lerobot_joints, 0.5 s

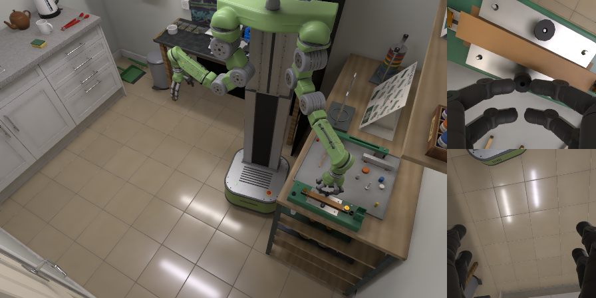R joints 101 -34 68 81 115 154 32, 22 -514 143, 0 0 -100, 95 -31 0, 126, tips 18 -74 147, 18 74 147, -18 74 147, -18 -74 147. L joints 35 -24 94 18 34 -106 101, 416 428 82, 0 -1 -100, 22 -98 1, 14, tips 19 16 131, 18 -15 131, -18 -11 130, -18 11 130. Torso joints 792. Base. Camera 1246 241 1341, -57 -24 -79, -34 94 -4
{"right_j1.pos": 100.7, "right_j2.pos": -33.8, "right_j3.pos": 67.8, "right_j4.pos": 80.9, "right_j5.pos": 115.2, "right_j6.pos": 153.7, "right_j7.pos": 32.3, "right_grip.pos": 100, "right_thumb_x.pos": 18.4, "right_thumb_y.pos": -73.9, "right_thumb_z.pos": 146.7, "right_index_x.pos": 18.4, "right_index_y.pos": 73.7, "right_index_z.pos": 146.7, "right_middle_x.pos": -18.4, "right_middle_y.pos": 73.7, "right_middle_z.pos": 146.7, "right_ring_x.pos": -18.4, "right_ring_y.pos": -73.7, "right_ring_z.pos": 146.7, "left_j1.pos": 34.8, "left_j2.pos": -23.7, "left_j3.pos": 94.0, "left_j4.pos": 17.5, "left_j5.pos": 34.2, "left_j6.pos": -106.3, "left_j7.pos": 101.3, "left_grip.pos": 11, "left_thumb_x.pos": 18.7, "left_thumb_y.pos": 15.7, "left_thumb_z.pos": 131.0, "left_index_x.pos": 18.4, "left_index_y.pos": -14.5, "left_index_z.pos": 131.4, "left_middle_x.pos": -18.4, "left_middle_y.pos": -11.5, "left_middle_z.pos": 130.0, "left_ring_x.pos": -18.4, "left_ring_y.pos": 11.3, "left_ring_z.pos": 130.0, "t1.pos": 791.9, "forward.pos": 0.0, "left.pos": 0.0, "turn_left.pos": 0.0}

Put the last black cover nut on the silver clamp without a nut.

{"right_j1.pos": 100.7, "right_j2.pos": -34.7, "right_j3.pos": 69.7, "right_j4.pos": 79.7, "right_j5.pos": 115.5, "right_j6.pos": 153.3, "right_j7.pos": 32.6, "right_grip.pos": 100, "right_thumb_x.pos": 18.4, "right_thumb_y.pos": -73.8, "right_thumb_z.pos": 146.7, "right_index_x.pos": 18.4, "right_index_y.pos": 73.6, "right_index_z.pos": 146.7, "right_middle_x.pos": -18.4, "right_middle_y.pos": 73.6, "right_middle_z.pos": 146.7, "right_ring_x.pos": -18.4, "right_ring_y.pos": -73.6, "right_ring_z.pos": 146.7, "left_j1.pos": 35.0, "left_j2.pos": -23.4, "left_j3.pos": 91.2, "left_j4.pos": 20.7, "left_j5.pos": 34.6, "left_j6.pos": -107.3, "left_j7.pos": 101.6, "left_grip.pos": 0, "left_thumb_x.pos": 18.7, "left_thumb_y.pos": 13.7, "left_thumb_z.pos": 130.0, "left_index_x.pos": 18.4, "left_index_y.pos": -11.6, "left_index_z.pos": 130.1, "left_middle_x.pos": -18.4, "left_middle_y.pos": -11.7, "left_middle_z.pos": 130.2, "left_ring_x.pos": -18.4, "left_ring_y.pos": 11.1, "left_ring_z.pos": 129.8, "t1.pos": 788.7, "forward.pos": 0.1, "left.pos": -0.1, "turn_left.pos": 0.0}
